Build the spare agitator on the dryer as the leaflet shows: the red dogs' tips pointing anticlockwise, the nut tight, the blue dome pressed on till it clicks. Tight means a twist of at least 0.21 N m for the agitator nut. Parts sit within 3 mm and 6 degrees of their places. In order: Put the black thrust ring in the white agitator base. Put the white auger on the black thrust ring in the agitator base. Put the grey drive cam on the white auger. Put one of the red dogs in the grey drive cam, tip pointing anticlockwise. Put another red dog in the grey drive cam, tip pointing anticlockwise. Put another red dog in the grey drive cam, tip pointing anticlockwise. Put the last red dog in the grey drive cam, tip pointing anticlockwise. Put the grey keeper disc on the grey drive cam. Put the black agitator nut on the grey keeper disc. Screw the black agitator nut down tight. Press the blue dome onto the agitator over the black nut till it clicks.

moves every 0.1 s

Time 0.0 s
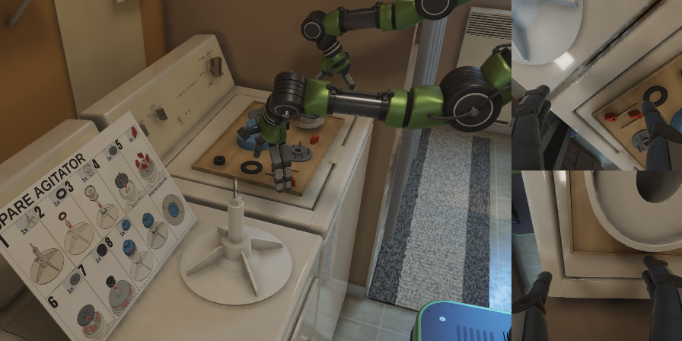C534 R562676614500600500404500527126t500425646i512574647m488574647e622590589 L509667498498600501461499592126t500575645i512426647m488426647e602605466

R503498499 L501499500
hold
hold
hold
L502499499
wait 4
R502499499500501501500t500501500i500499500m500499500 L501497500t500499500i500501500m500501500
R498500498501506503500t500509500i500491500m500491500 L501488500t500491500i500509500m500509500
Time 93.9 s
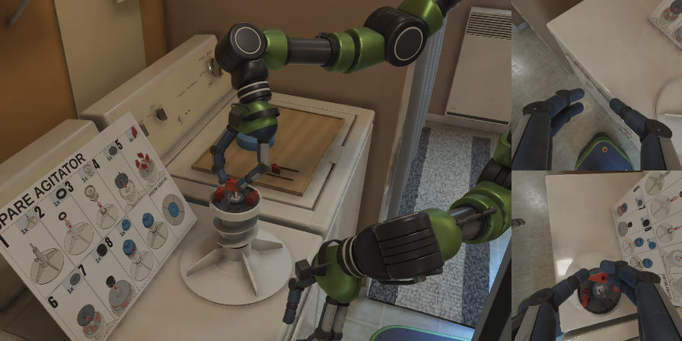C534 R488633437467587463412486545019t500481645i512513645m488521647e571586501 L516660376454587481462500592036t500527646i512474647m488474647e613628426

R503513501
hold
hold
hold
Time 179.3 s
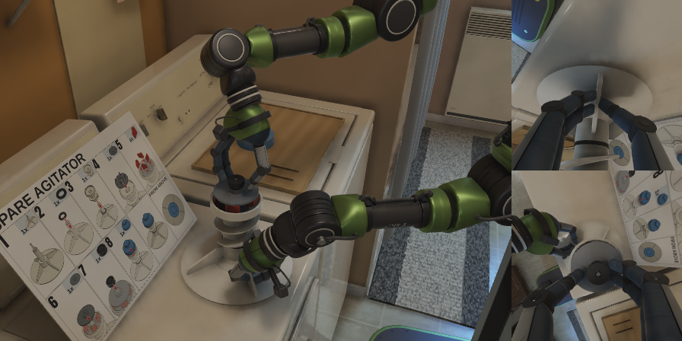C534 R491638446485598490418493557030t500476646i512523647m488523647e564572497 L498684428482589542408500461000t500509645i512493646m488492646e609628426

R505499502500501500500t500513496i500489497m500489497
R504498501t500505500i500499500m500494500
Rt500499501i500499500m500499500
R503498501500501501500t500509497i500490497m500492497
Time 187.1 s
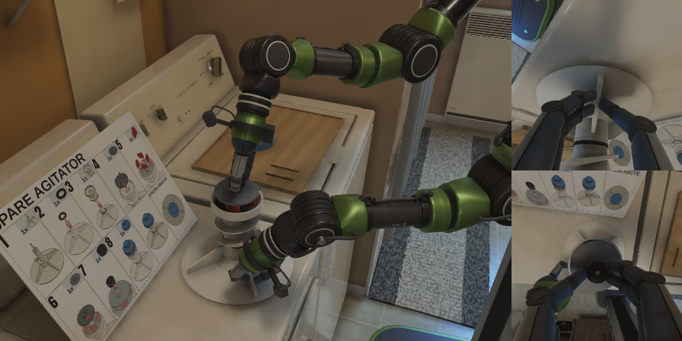C534 R491638446484598509518493598026t500478646i512522647m488520647e579595499 L498684428482589542408500461000t500509645i512493646m488492646e609628426

R502499501500501500500t500519493i500485495m500486495
Rt500530486i500477491m500478491
R502498501500501500500t500531485i500474490m500478491
R501498501500503500500i500474489
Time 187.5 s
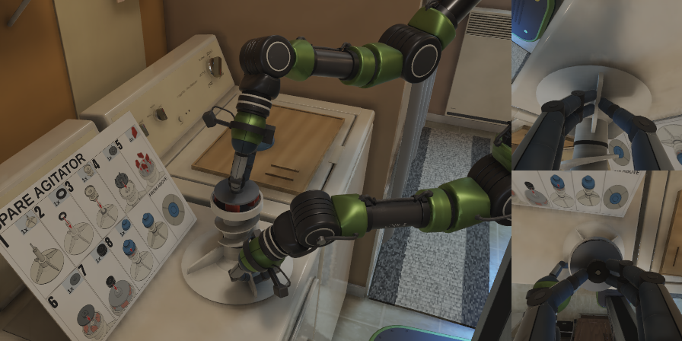C534 R491638446484598510519493598021t500481645i512521647m488517646e579595498 L498684428482589542408500461000t500509645i512493646m488492646e609628426

R501498501500505500500
R501498501500507500500t500529486
R501498501500508501500
R501498501500507501500
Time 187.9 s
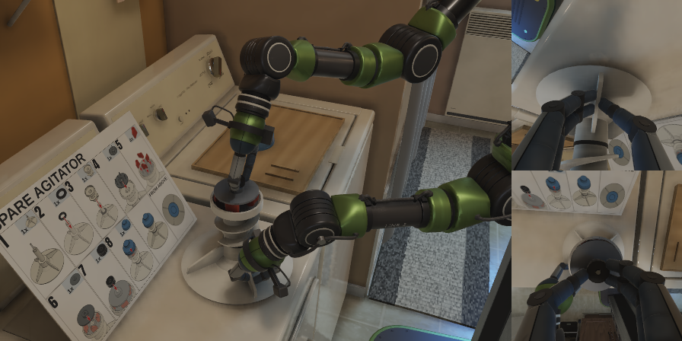C534 R491638446485598511525493596021t500481645i512521647m488517646e579595498 L498684428482589542408500461000t500510645i512493646m488492646e609628426

hold
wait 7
Rt500515494i500486495m500489496 Lt500486494i500511495m500513494
Rt500501500i500499500m500499500 Lt500501500i500501500m500501500
Rt500499500i500501500m500501500 Lt500501500i500499500m500499500
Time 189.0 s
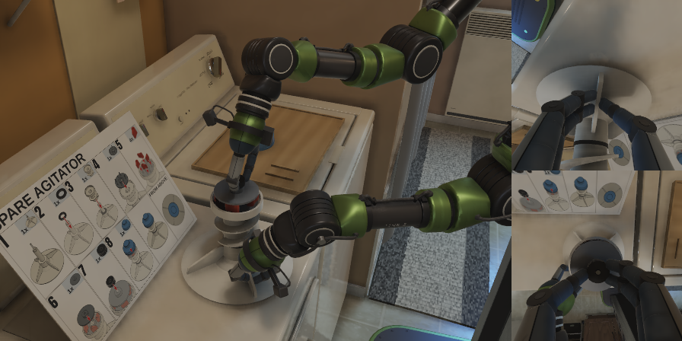C534 R491638446485598511529493596023t500480645i512521647m488518646e580595498 L498684428482589542408500461001t500511645i512493646m488492646e609628426

Rt500498500i500503500m500503500 L501497501t500502500i500497500m500497500
Rt500497500i500504500m500504500 Lt500502499i500496499m500496499
Rt500495500i500506500m500507500 Lt500506499i500492500m500492500
Rt500494500i500504500 Lt500507499i500492500
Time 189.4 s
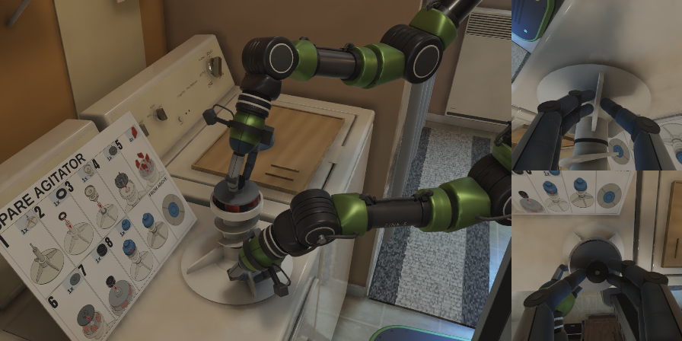C534 R491638446485598512529493595031t500475645i512525647m488522646e580595498 L498684428482589542408500461009t500514645i512489646m488488646e609628426

Rt500496500m500505500 Lt500505501i500494501
Lt500502501
hold
R502499501 Li500499500m500499500
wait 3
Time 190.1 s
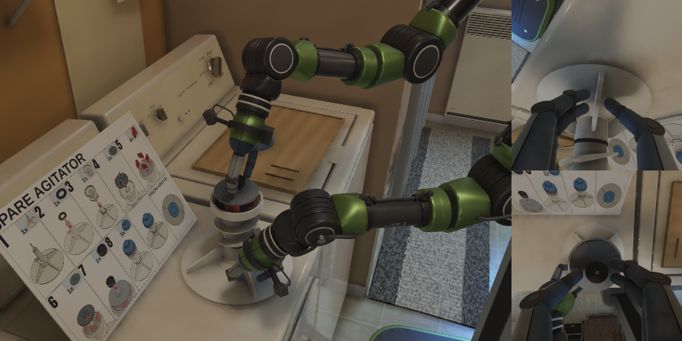C534 R491638446485598512529493595039t500472645i512527647m488527646e580595498 L498684428482589542408500461020t500519646i512482646m488482646e609628426

hold
L502501501
hold
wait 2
R502489501t500496500i500504499m500505500 L503490496t500504500i500496500m500496500
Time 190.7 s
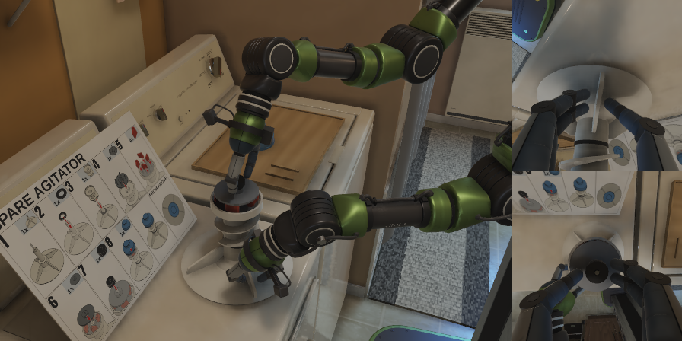C534 R491638446485598512529493595039t500472645i512527647m488527646e580595498 L498684428482589542408500461020t500519646i512482646m488482646e609628426

R502479502499500501500t500487500i500513499m500513500 L505480492t500508500i500492500m500492500
R501473509496501504500t500486500i500514500m500514500 L507470487499498500500
R502475519492501508500 L509467485499495499500
R502481529488502512500 L510470484497483497500
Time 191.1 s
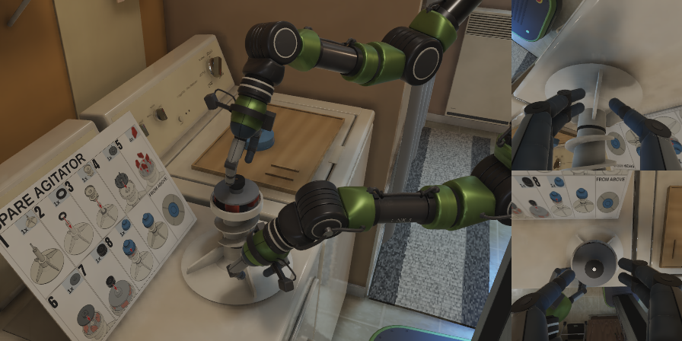C534 R491631448481598508530498595064t500459645i512540647m488540647e581598500 L499676424481589541409500459034t500527646i512475647m488475647e611628426

R503487537485502514500 L511477484496471496500
R504494546485503515500 L510486486495461495500
R505500555486504515500 L509491487496456496500
R506506561489504512500 L508495487498454498500
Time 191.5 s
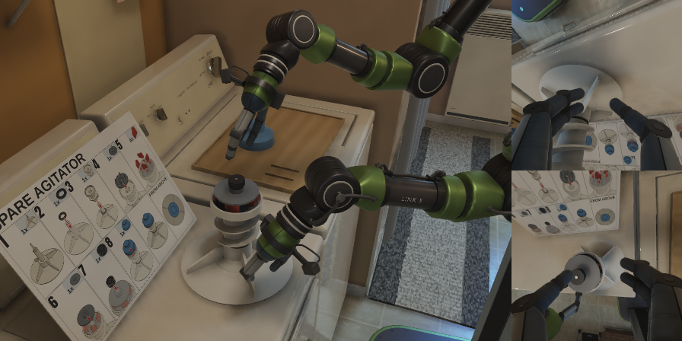C534 R491627462464593492531520593067t500457645i512541647m488541646e592611513 L503670418473592528433502426036t500527646i512474647m488474647e615628427

R506511564492504510500 L508497486500453499500
R506515565496505507500 L508498486503453500500
R507517565498505505500 L508499486505453501500
R507518564500505504500 L508499487507454503500
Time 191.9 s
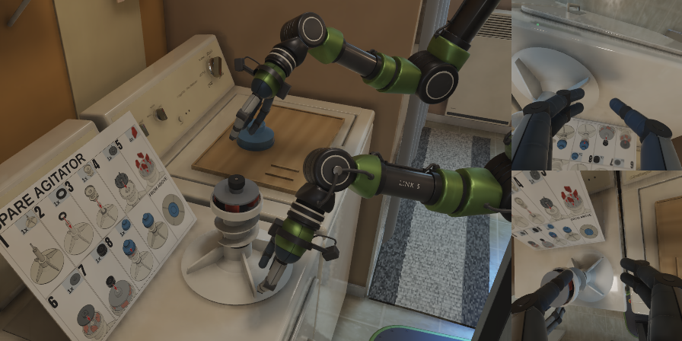C534 R493632484454588487534530589067t500457645i512541647m488541646e603619524 L505670413462592512483505402036t500527646i512474647m488474647e615628427

R508519564501505503500 L508500487509454504500
R508519563502505501500 L508499487511455505500
R508520563503505500500 L508499486512455506500
R508520562504505500500 L507500486514456507500
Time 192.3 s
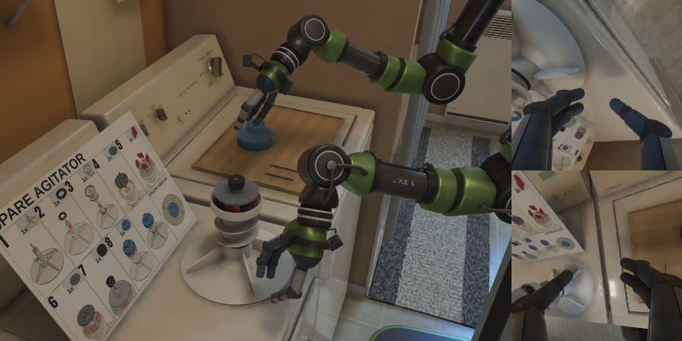C534 R495639507452587492538530588067t500457645i512541647m488541646e611623531 L507670408453589500536518408036t500527646i512474647m488474647e613628426

R508521562504505499500 L507500486515456507500
R508520562505505498500 L508500485517457508500
R508521562505505498500 L508499485518458509500
R507521562505506497500 L508498485519459510500
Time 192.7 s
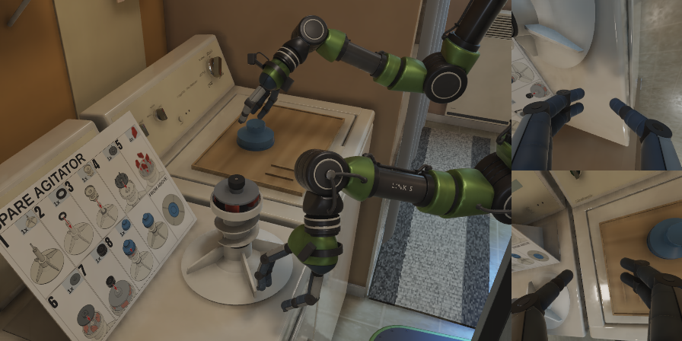C534 R498646529453588499544525587067t500457645i512542647m488541646e615624536 L509670403448585491573539444036t500527646i512474647m488474647e611628426

R507521562506506496500 L508497485520459510500
R507521561506506494500 L508497485521460510500
R507521561507506493500 L508496484522460510500
R506521559508506492500 L508495484523461510500
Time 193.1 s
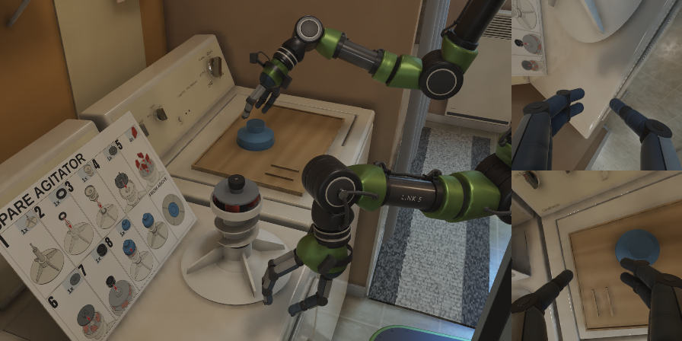C534 R500654550459591508551516585067t500457645i512542647m488541646e614624540 L511669397443581484582557495036t500527646i512474647m488474647e611628426

R506521556508506491500 L508494484524461510500
R505520549507505491500 L508492484524461510500
R504518540506504492500 L508491483525461509500
R503518526504503494500 L507489483525462507500
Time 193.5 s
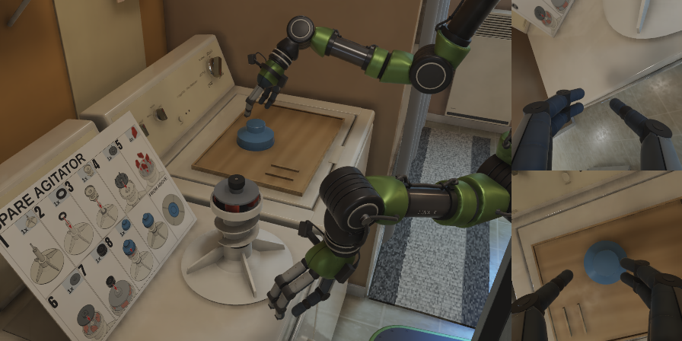C534 R502662568469593517557504582067t500457645i512542647m488541646e610622544 L514667391443580481565559549036t500527646i512474647m488474647e613628426

R502516513 L507488483526462506500
R502511504 L507487483526462506500
L507487483526461505500
L507486483525461505500
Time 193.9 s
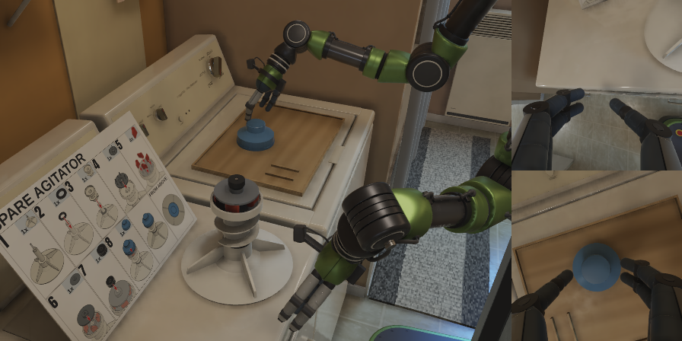C534 R502666572472594520558500581067t500457645i512542647m488541646e609621545 L516663385446582480529540587036t500527646i512474647m488474647e612628426

L507485483524461505500
L507486483523462505500
L506488484521465504500
L504491486518470504500
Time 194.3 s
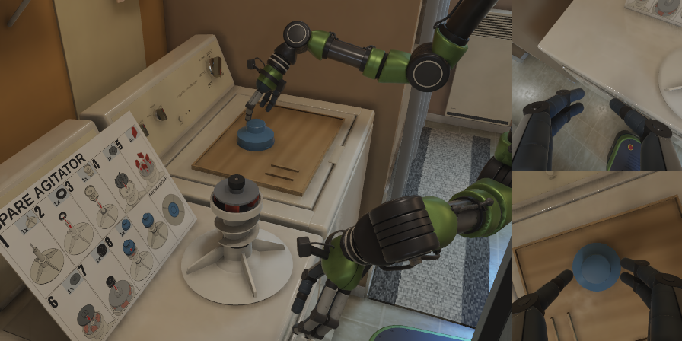C534 R502666572472594520558500581067t500457645i512542647m488541646e609621545 L518658379452585480484513598036t500527646i512474647m488474647e613628426

L501496488514476503500
L498503492509484502500
L496509494
L496508497
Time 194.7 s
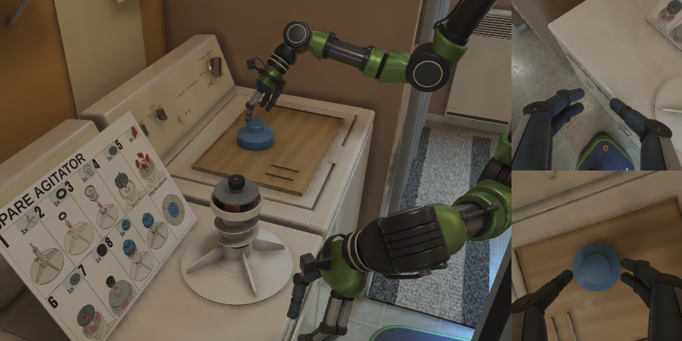C534 R502666572472594520558500581067t500457645i512542647m488541646e609621545 L517658376454587481462500592036t500527646i512474647m488474647e613628426

hold
hold
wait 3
R501500500
R500500499
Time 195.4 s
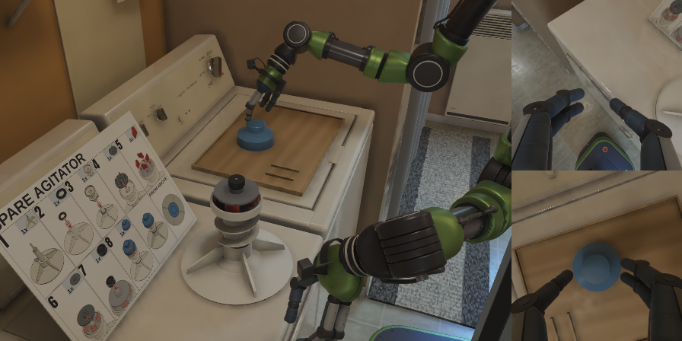C534 R502666572472594520558500581067t500457645i512542647m488541646e609621545 L516660376454587481462500592036t500527646i512474647m488474647e613628426

hold
hold
hold
R500506500
R499514499
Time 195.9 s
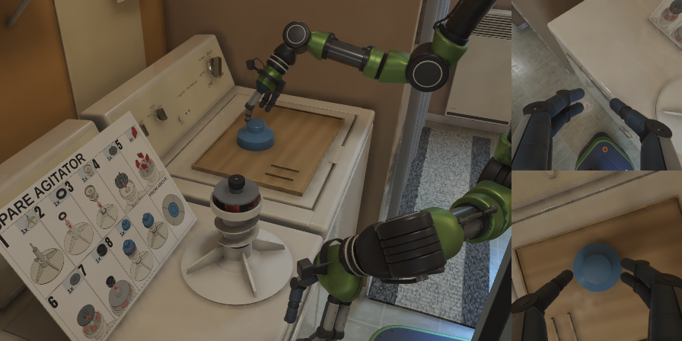C534 R502667571472594520558500581067t500457645i512542647m488541646e609621545 L516660376454587481462500592036t500527646i512474647m488474647e613628426

R499521499
R500523500
R501520500
R501515500
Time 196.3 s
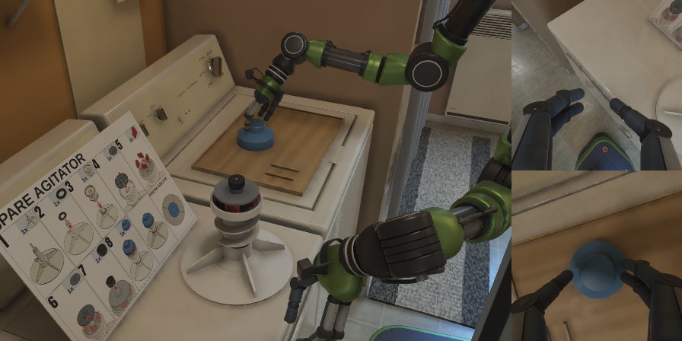C534 R501674571472594520558500581067t500457645i512542647m488541646e609621545 L516660376454587481462500592036t500527646i512474647m488474647e613628426

R501509500
hold
hold
hold
Rt500504500i500496500m500496500
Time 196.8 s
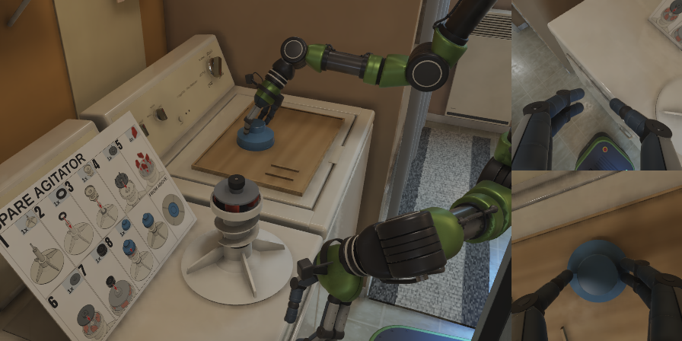C534 R501677571472594520558500581067t500457645i512541647m488541646e609621545 L516660376454587481462500592036t500527646i512474647m488474647e613628426

Rt500512500i500488500m500488500
Rt500512500m500488500
Rt500503500i500498500m500498500
Rt500507499i500496499m500495499
Rt500514497i500491498m500489498
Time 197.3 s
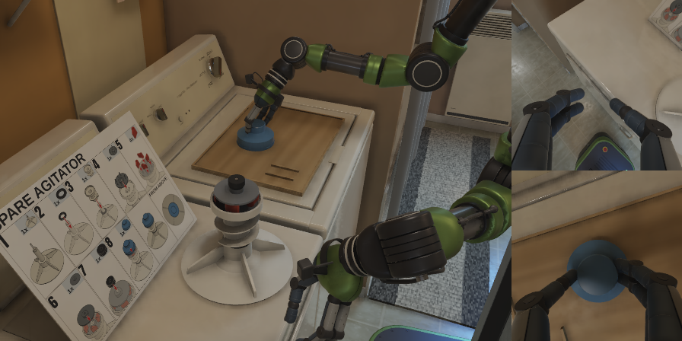C534 R501677571472594520558500581050t500466645i512533647m488534646e609621545 L516660376454587481462500592036t500527646i512474647m488474647e613628426

Rt500517495i500488497m500486497
Rt500515496i500488497
Rt500517496i500485497m500483497
hold
hold
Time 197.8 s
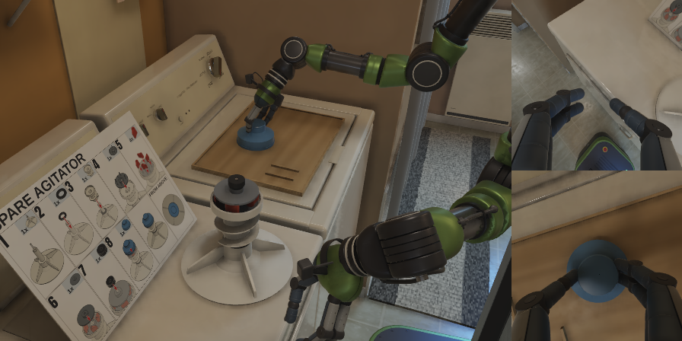C534 R501677571472594520558500581048t500468645i512532646m488534646e609621545 L516660376454587481462500592036t500527646i512474647m488474647e613628426

R501488500
R501477498500499500500
R501467486499496503500
R501463471498492505500
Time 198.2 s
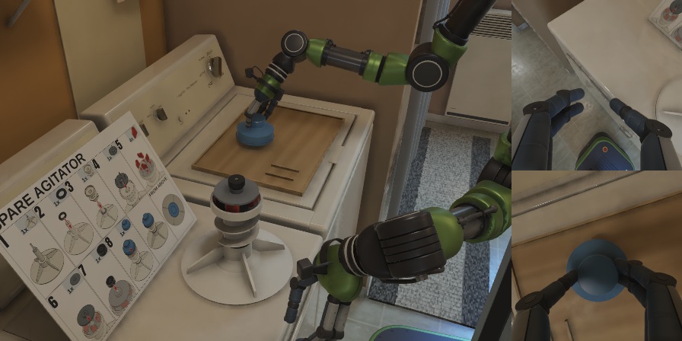C534 R501671570471594519557501582048t500468645i512532646m488533647e609621545 L516660376454587481462500592036t500527646i512474647m488474647e613628426

R501462456497488508500
R500463447496485509500
R499464443496484508500
R499466441497484507500
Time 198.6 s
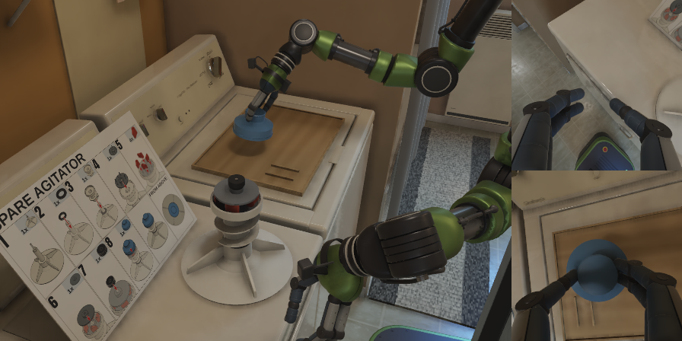C534 R500658553460591510543509590048t500468645i512532646m488533647e613623541 L516660376454587481462500592036t500527646i512474647m488474647e613628426

R498467440498484505500
R498468439499484504500
R498468440499485504500
R497467439499485503500
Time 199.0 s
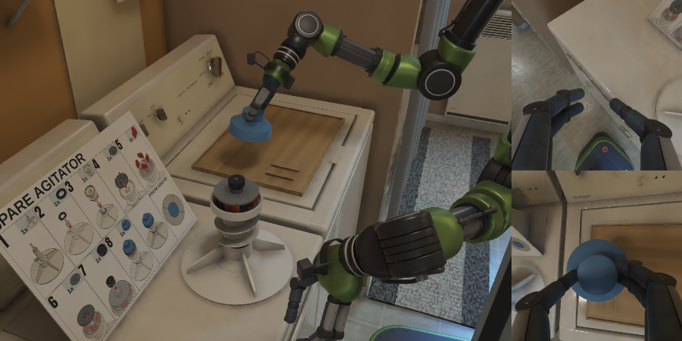C534 R499646531453589501524512596048t500468645i512532646m488533647e612623537 L516660376454587481462500592036t500527646i512474647m488474647e613628426

R497468439500485502500
R497468439500485502500
R498469439501485502500
R497469439501485502500
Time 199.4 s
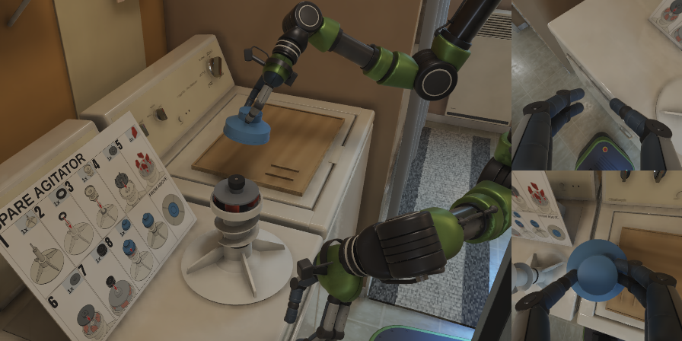C534 R497636510452587493506512599048t500468645i512532646m488533647e606621532 L516660376454587481462500592036t500527646i512474647m488474647e613628426

R497469438501484501500
R497470438501484500500
R497471438501484500500
R496473437502484499500
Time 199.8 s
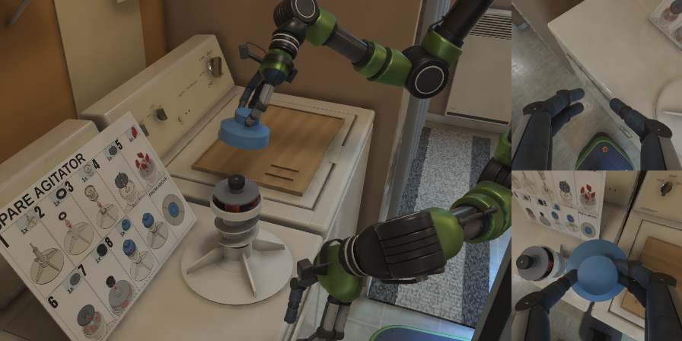C534 R495625487453587486488510599048t500468645i512532646m488533647e597616525 L516660376454587481462500592036t500527646i512474647m488474647e613628426

R496475437503484499500
R496477436504484498500
R495483436505483496500
R495490437507483494500
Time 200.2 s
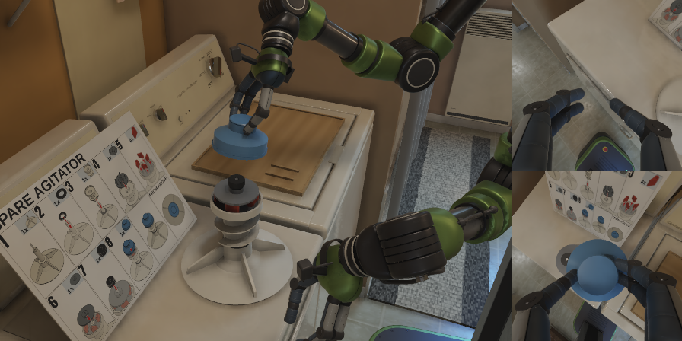C534 R493618465459589481469505595048t500468645i512532646m488533647e585607515 L516660376454587481462500592036t500527646i512474647m488474647e613628426

R495498445507484494500
R496503456507487494500
R498509472505491496500
R500511485
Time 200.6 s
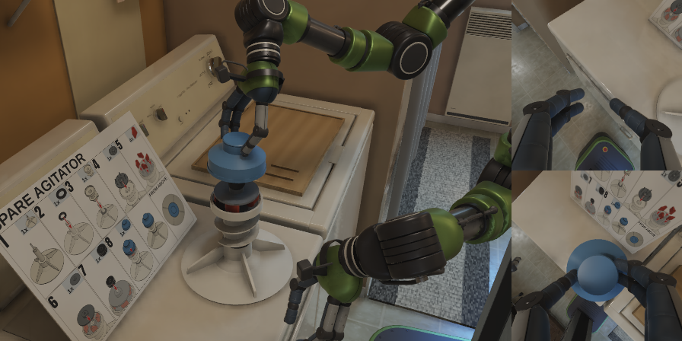C534 R491619448469594483454500589048t500468645i512532646m488533647e576595505 L516660375454587481462500592036t500527646i512474647m488474647e613628426

R502509495501498499500
hold
hold
hold
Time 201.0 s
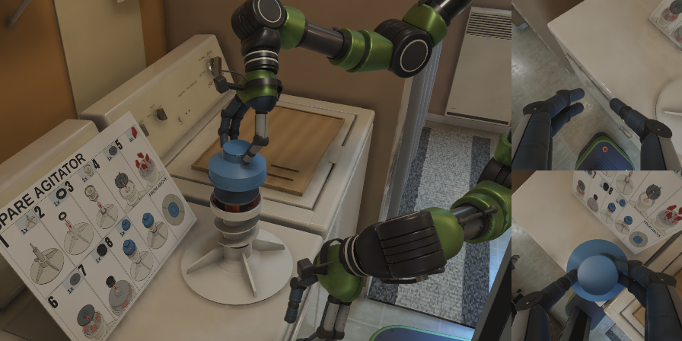C534 R491621446470594484452500588048t500468645i512532646m488533647e576594504 L516660376454587481462500592036t500527646i512474647m488474647e613628426

hold
R500507500
R499515499501500500500
R499522500
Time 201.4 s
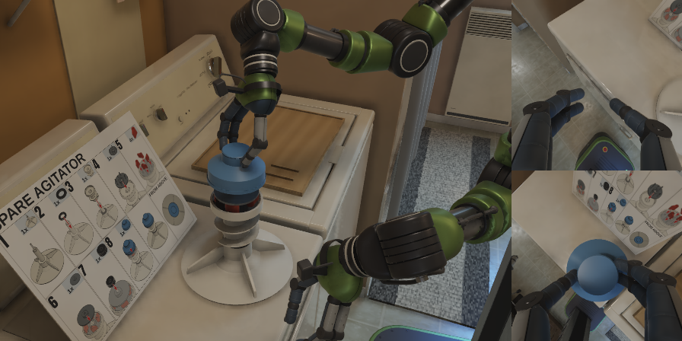C534 R491624446470594484452500588048t500468645i512532646m488533647e576594504 L516660376454587481462500592036t500527646i512474647m488474647e613628426

R500523500502500500500
R501524501501500500500
R502524501
R502521501
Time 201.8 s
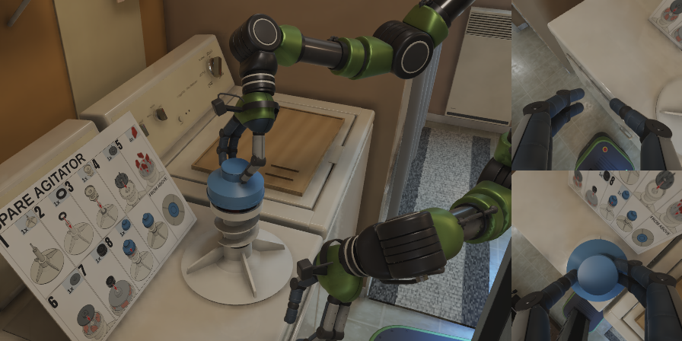C534 R490633446471594485452499588048t500468645i512532646m488533647e577595504 L516660376454587481462500592036t500527646i512474647m488474647e613628426

R502516501
R502510501
hold
hold
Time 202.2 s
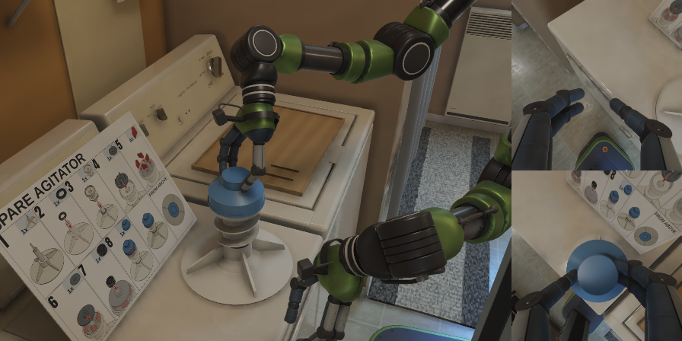C534 R490637446470594485452499588048t500468645i512532646m488533647e577596504 L516660376454587481462500592036t500527646i512474647m488474647e613628426

hold
hold
R501499501
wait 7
Rt500512498i500490499m500488498
Rt500503500i500497500m500497500
Rt500499500i500501500m500501500
Rt500498500i500502500m500502500
